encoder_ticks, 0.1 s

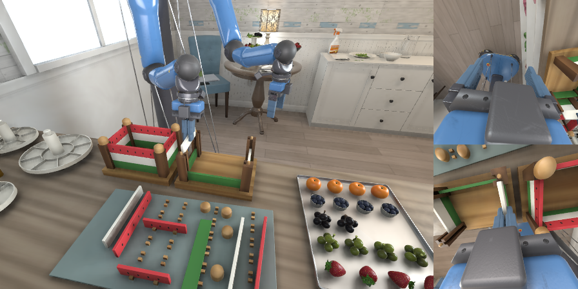R joints 22 -10 123 -9 -105 45, 354 -361 155, 7 -19 -98, -94 -34 0, 7. L joints -27 26 80 0 -106 27, 531 -14 164, 0 0 -100, 0 -100 0, 94. Torso joints 804. Base. Camera 768 -806 539, -46 68 -57, 83 55 -1
2294,1930,3450,1945,853,2564,7,1741,2341,2956,2048,847,2355,94,804,0,0,2048

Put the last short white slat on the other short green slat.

2294,1923,3424,1947,886,2570,0,1741,2341,2956,2048,847,2355,94,804,0,0,2048
